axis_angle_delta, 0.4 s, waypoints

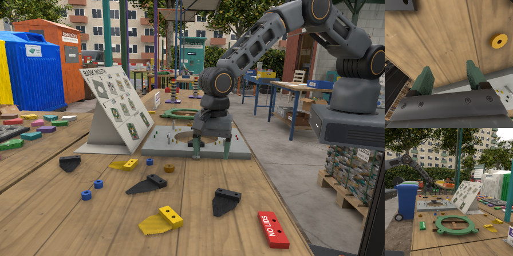R 471 379 63, 1 0 -100, 100 8 1, 70. Base. Camera 327 1011 302, 29 -92 -26, -95 -31 3

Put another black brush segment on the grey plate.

position: -7.2 11.5 -1.5; rotation: 0.05 -0.01 -1.00 10.3
base: 0.0 0.0 0.0
